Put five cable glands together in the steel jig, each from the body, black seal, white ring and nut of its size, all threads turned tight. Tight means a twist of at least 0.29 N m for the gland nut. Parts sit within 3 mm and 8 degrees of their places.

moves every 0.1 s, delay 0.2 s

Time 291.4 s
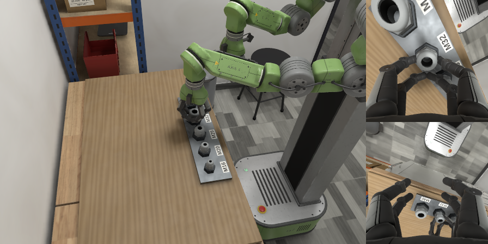C546 R549675483500600500556500417065t518460647i518540647m482540647r482460647e611640520 L513693440500600500586500449035t518525646i518474646m482493641r482506640e589639429

L499502510500563500500
L501502510500563501500
L504502510500564501500
L506502509500563500500
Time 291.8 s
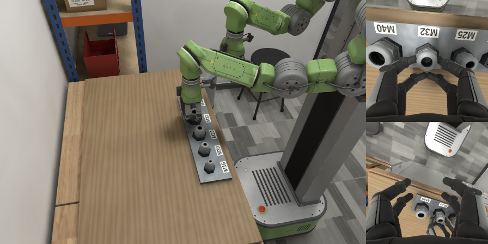C546 R549675483500600500556500417065t518460647i518540647m482540647r482460647e611640520 L511693443501600500513500401035t518525646i518474646m482493641r482506640e586641430

L508503508500563500500
L509503506500563500500
L511502504500564500500
L511502502500564500500
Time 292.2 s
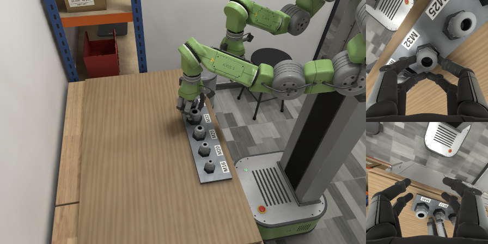C546 R549675483500600500556500417065t518460647i518540647m482540647r482460647e611640520 L512693447500600500431500428035t518525647i518474646m482493641r482506640e587645432

L511503500500564500500
L511503498500561499500
L510503496500555499500
L508503496500546499500
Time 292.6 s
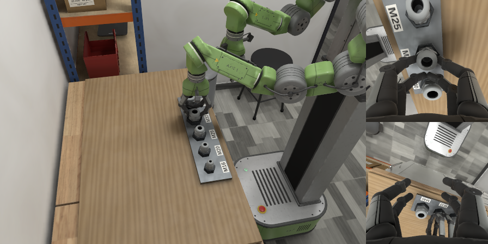C546 R549675483500600500556500417065t518460647i518540647m482540647r482460647e611640520 L516693448499600500400499509035t518525647i518474646m482493641r482506640e589649432

L506502496500533500500
L504502497500521500500
L503503498500511499500
hold
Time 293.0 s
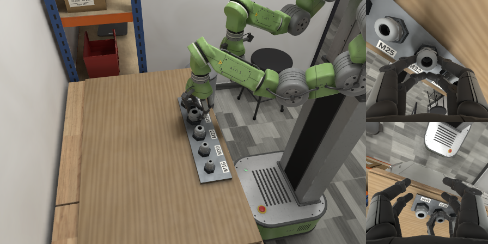C546 R549675483500600500556500417065t518460647i518540647m482540647r482460647e611640520 L519694447500600499424500565035t518525647i518474646m482493641r482506640e592652431

hold
L501502499t500486496i500519495m500503499r500497499
L501501499t500495499i500507499m500501500r500499500
Lt500501500i500499500m500499500r500501500
L501500499t500501500m500499500r500501500
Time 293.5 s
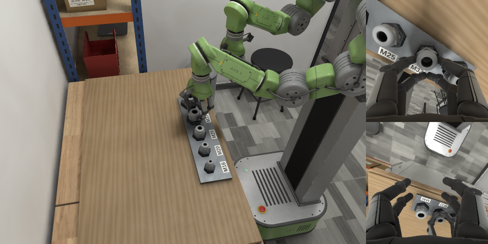C546 R549675483500600500556500417065t518460647i518540647m482540647r482460647e611640520 L519693447500600499433500575036t518525647i518473647m482493641r482507641e592652431

L501499500501496500500t500502500i500499500m500498500r500502500
L500498500501490500500t500502500i500498500m500497500r500503500
L499497501500479500500t500506500i500495500m500491502r500509502
L497496503500467500500t500508500i500492500m500481504r500519504
L495497504500455500500t500505500i500495500m500481505r500519505
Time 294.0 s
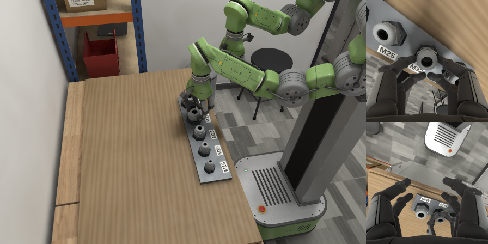C546 R549675483500600500556500417065t518460647i518540647m482540647r482460647e611640520 L519693447500600500429500570041t518528647i518471647m482491641r482509641e591652431

L493498503500447500500t500501500i500499500m500485503r500515503
L493499501500443500500m500491502r500509502
L492499499500442500500
L493499497500442500500t500499500i500501500r500503501
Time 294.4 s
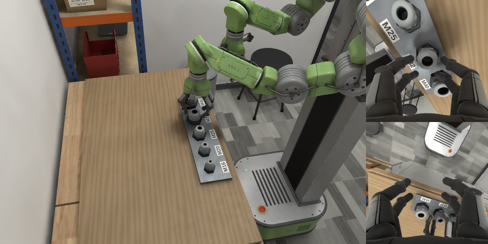C546 R549675483500600500556500417065t518460647i518540647m482540647r482460647e611640520 L517692448500600500402500518053t518534647i518465647m482472646r482527646e590648432

L493498495500442500500
L494499494500442500500m500499500r500501500
L495499493500443500500e496494498
L498499492500443500500
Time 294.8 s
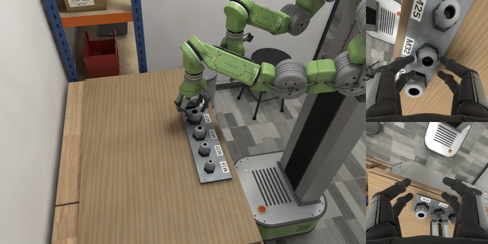C546 R549675483500600500556500417065t518460647i518540647m482540647r482460647e611640520 L513692447501600500421501439051t518533647i518467647m482468647r482532647e587643432

L499499491499443500500
L501500491499442500500
L503499492500442500500
L505499492500442500500
